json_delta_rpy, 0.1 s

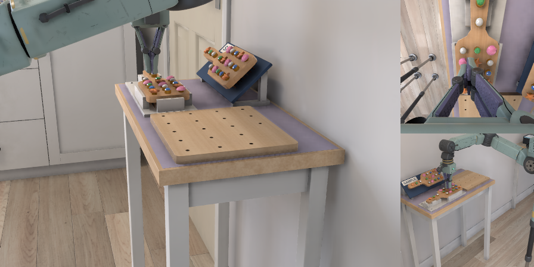R 560 407 74, 1 0 -100, 100 5 1, 0. Camera 411 -731 317, 21 92 -34, 97 -23 0

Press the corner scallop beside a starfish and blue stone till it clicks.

{"arm": {"position": {"x": 10.7, "y": -12.8, "z": -0.2}}}
